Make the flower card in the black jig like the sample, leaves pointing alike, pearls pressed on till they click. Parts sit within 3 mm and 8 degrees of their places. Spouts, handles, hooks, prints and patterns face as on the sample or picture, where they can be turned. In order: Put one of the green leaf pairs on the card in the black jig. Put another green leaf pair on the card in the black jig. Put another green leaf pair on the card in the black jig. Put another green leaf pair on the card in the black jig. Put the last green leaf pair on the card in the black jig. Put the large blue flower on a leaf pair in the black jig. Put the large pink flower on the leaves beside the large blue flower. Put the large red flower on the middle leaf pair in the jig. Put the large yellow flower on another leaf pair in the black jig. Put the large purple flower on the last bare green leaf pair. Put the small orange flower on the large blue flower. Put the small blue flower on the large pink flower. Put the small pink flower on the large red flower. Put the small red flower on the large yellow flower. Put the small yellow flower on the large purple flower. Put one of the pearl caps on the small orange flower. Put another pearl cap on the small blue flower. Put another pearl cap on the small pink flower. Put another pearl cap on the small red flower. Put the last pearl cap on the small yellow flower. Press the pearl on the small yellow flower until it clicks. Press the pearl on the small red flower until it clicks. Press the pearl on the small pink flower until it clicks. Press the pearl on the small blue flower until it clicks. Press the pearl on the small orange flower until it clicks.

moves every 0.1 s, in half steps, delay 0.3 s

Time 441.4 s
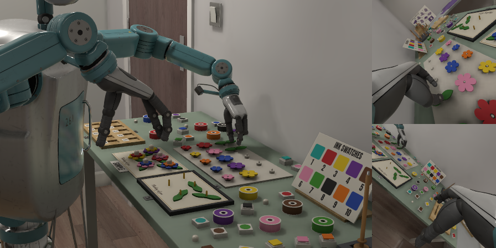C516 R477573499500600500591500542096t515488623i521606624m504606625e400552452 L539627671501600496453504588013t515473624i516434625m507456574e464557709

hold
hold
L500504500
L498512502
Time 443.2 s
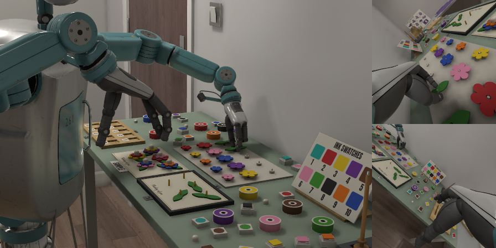C516 R477573499500600500591500542096t515488623i521606624m504606625e400552452 L539633673502600497459504591008t515470624i516438626m507456574e466560708

Lm500500499
hold
L500500500t500499500i500501500
L500498500
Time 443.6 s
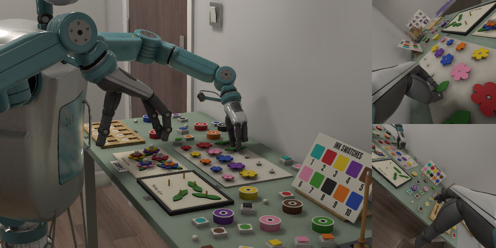C516 R477573499500600500591500542096t515488623i521606624m504606625e400552452 L539633673502600497459504591005t515468625i516440626m507456574e466560708

L500494500
L500492500
L500486500t500498500i500502499m500500499
L498480498500498500500
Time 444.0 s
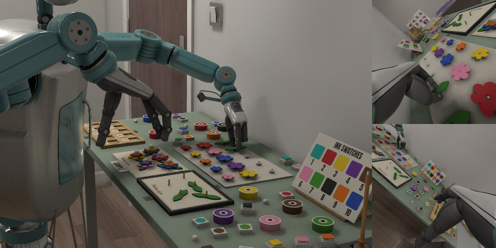C516 R477573499500600500591500542096t515488623i521606624m504606625e400552452 L539633673502600497459504591006t515469624i516440626m507456573e466560708

L494468488500490500500e484476511
L491462476500480500500
L483464459500470500500
L476474443500464500500
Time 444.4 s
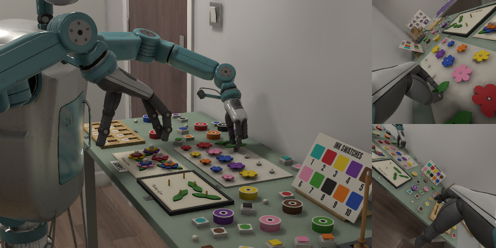C516 R477573499500600500591500542096t515488623i521606624m504606625e400552452 L539630673502600497458504591006t515469624i516441625m507456572e465559708

L470482433500462500500
L468492429500462500500
L466498429498462500500
L466500431498462502500
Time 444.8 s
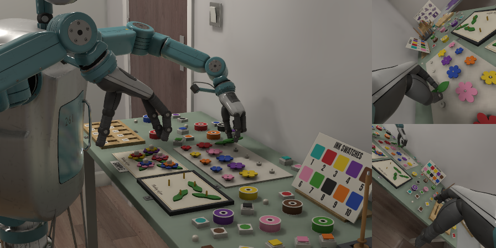C516 R477573500500600500591500542096t515488623i521606624m504606625e400551452 L536623665503600498441503581006t515469625i516441625m507456572e460553712

L464500433500462502500
L462500431500460500500
L462500431500460498500
L460498431498460498500
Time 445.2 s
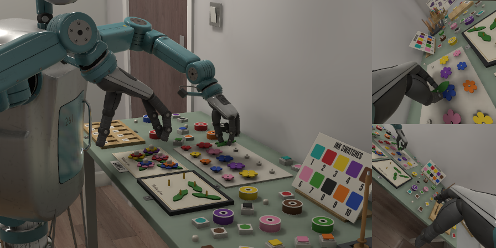C516 R477573499500600500591500542096t515488623i521606624m504606625e400551452 L529622650503600498422503563006t515469625i516441625m507456572e459550713

L458498431498460500500
L456500430498460500500
L452500432500460500500
L450500432500460500500
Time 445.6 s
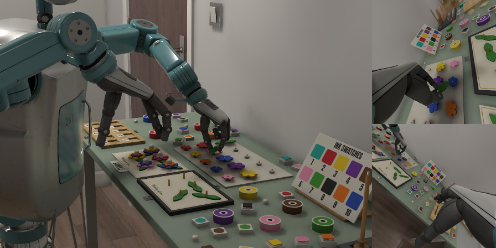C516 R477573499500600500591500542096t515488623i521606624m504606625e400551452 L520622636503600499408503539006t515469625i516441625m507456572e465552709

L448500434500462500500e575516405
L446502434500462500500e572518392
L444506434500460500500e566522378
L442512436500460500500e555530370
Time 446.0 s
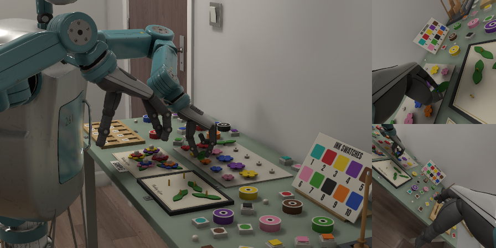C516 R477573500500600500591500542096t515488623i521606624m504606625e400551452 L511622622504600500401504511006t515469625i516441625m507456572e479556696

L444518438502460500500e543526367
L448520442502462500500e528516371
L459518457500468500500e516502398
L473514471500474500500e506498428
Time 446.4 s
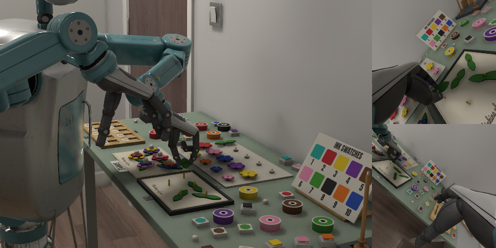C516 R477573499500600500591500542096t515488623i521606624m504606625e400552452 L499623608504600500401504483006t515469625i516441625m507456572e493561672

L486508488e501498462
L496502496500496500500
hold
hold
